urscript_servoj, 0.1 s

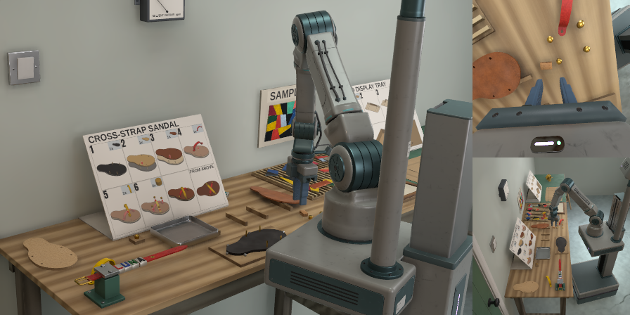R joints 34 41 -15 117 23 25 -123, 369 -321 61, 0 0 -100, -83 56 0, 33. Torso joints 553. Base. Camera -523 1420 837, 51 -80 -32, -83 -55 4
servoj([0.5891, 0.7106, -0.2605, 2.0442, 0.4083, 0.4329, -2.1408])
rq_move(179)
set_torso([0.553])
set_base([0.000, 0.000, 0.0000])

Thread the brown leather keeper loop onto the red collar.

servoj([0.6301, 0.7439, -0.2570, 1.9999, 0.4041, 0.4392, -2.1525])
